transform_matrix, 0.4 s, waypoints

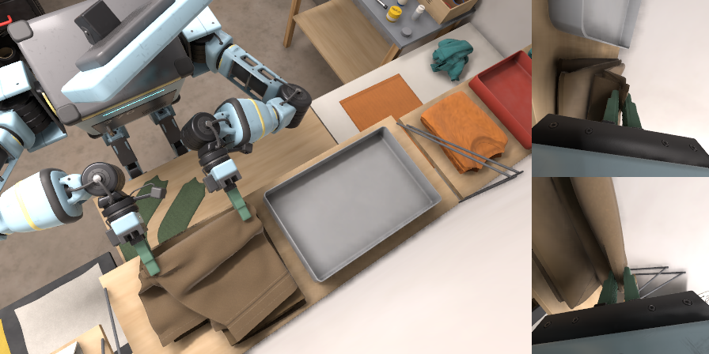R 593 -137 1223, 96 0 -29, 29 1 96, 12. L 590 82 1226, 96 -1 -29, 29 1 96, 8. Base. Camera 741 -49 1988, -25 27 -93, 53 84 10
right matrix: -0.003 0.291 0.957 0.593 1.000 0.005 0.001 -0.137 -0.005 0.957 -0.291 1.223; gripper: 0.012
left matrix: 0.008 0.288 0.958 0.590 1.000 0.006 -0.010 0.082 -0.009 0.958 -0.287 1.226; gripper: 0.008
base: 0.000 0.000 0.000

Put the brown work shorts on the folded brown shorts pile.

right matrix: -0.003 0.361 0.932 0.567 1.000 0.007 0.001 -0.138 -0.006 0.932 -0.361 1.191; gripper: 0.008
left matrix: 0.002 0.354 0.935 0.565 1.000 0.008 -0.005 0.082 -0.010 0.935 -0.354 1.194; gripper: 0.005
